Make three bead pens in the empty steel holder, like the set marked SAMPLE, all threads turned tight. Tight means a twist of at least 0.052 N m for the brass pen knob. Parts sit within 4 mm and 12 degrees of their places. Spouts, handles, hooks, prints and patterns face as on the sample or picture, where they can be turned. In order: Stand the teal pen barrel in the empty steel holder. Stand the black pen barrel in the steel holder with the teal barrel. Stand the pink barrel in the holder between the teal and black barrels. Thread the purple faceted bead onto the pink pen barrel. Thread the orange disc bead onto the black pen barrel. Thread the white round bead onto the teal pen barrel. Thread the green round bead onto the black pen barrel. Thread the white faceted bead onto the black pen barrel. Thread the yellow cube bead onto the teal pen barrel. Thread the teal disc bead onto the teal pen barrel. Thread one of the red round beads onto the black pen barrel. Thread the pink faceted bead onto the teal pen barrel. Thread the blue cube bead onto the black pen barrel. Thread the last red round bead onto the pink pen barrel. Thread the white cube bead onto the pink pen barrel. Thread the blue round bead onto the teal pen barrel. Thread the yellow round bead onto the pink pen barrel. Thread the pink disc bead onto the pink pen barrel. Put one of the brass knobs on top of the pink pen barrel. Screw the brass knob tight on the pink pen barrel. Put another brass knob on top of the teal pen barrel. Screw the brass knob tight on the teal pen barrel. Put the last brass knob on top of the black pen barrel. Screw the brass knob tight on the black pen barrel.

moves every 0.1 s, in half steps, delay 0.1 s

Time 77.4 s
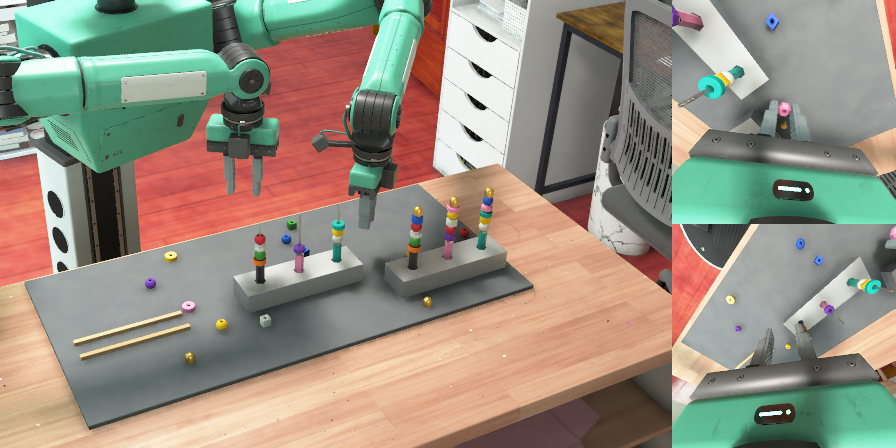C533 R468713604501600500599499487031e381654569 L519737619499600499531501595019e535664711

R475492551500536500500 L467416463500526500500
R474492552503536499500 L467422460500526500500
R473492549503534499500 L467438463501524498500
R474492548500534500500e499472516 L468454466500520500500e471484458
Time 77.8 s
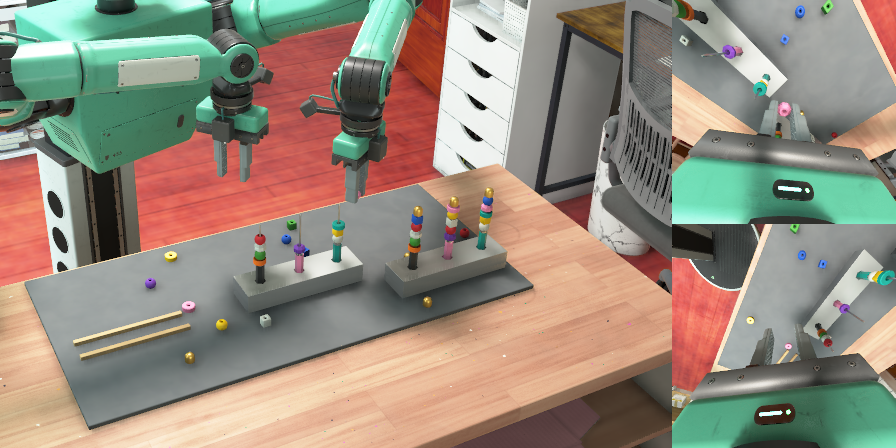C533 R462711615501600500592499462031e380649571 L513719611498600500548501588019e529658704

R476494549500534500500e501468520 L475472473500514500500
R476492549500534500500 L484484481498510499500
R479492541500528500500 L489494488
R484494533500522500500 L493498493500502500500
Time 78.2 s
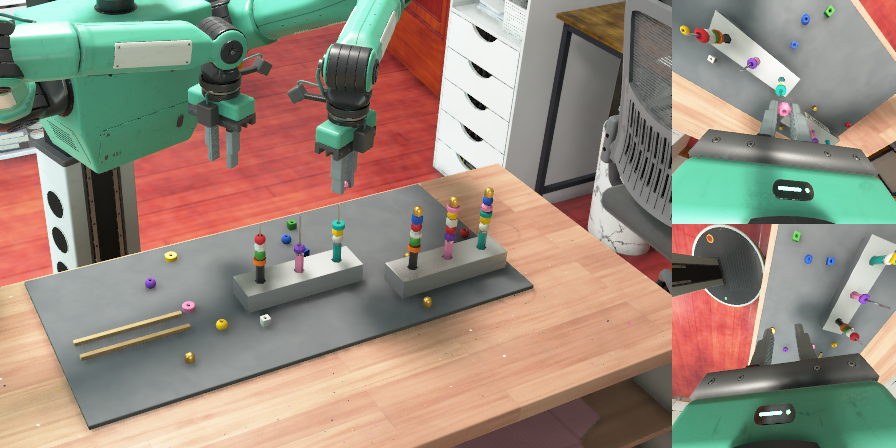C533 R457710625501600500580499440031e379643575 L508712605499600500558501581019e525656698

R488496524500516500500 L497498498500502500500
R491498516500510500500 L499498502
hold
R497498505
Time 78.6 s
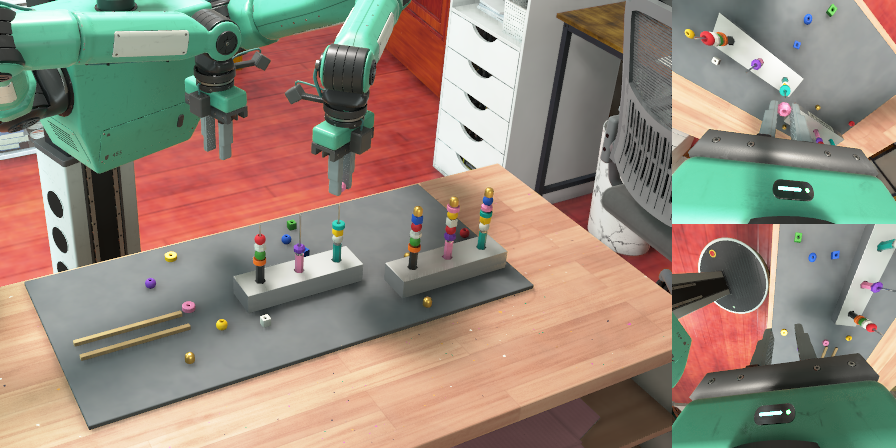C533 R455710630501600500571499430031e379640577 L507712603499600500560501580019e524656697

R498498503
hold
hold
L498512503
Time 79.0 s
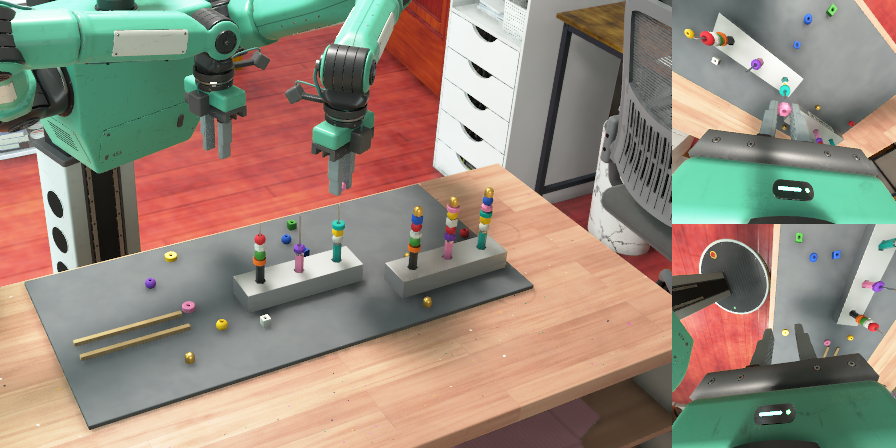C533 R454710630501600500571499430031e379640577 L507712603499600500560501580019e524656697

L499526504
L501532503
L499532502
L498532503
